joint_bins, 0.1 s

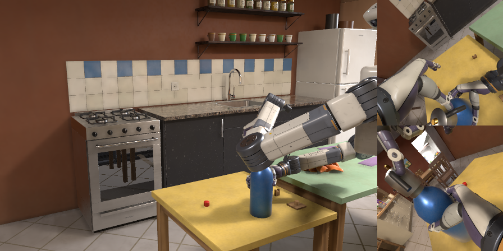R joints 25 30 -56 84 132 -29 -17, 477 36 139, -33 92 -21, 94 34 0, 87, tips 15 -3 125, 21 103 125, 4 96 126, -13 96 122, -28 95 107. L joints 57 19 -63 107 33 -90 51, 537 -17 269, 0 0 -100, -95 32 0, 96, tips 15 13 121, 24 -106 124, 6 -107 125, -9 -40 66, -21 -39 60. Torso joints 762. Base. Camera -151 1212 641, 64 -74 -20, -76 -65 -1

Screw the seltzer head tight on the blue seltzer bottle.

128 128 128 128 128 128 128 193 128 128 128 128 128 128 128 128 128 128 128 128 128 128 128 125 132 128 138 125 122 135 254 128 128 128 128 128 128 128 128 128 128 128 128 128 128 128 128 128 128 128
